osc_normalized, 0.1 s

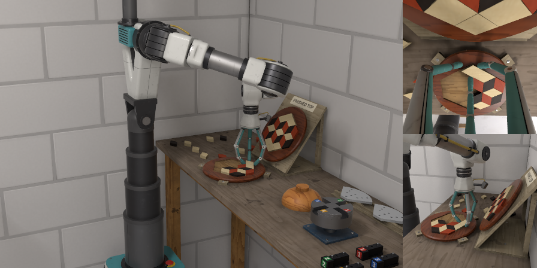R 410 -131 830, 1 1 -100, -48 -88 -1, 41, tips 0 -28 200, 22 16 199, -21 14 198. Base. Camera -618 -1912 1596, 40 87 -30, 91 -42 0

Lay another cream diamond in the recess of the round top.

[-0.001, -0.001, 0.016, 0.000, 0.000, 0.000, 0.52, 0.000, 0.000, 0.000, 0.000, 0.000, 0.000, -0.008, -0.001, 0.004, 0.000, 0.000, 0.000]
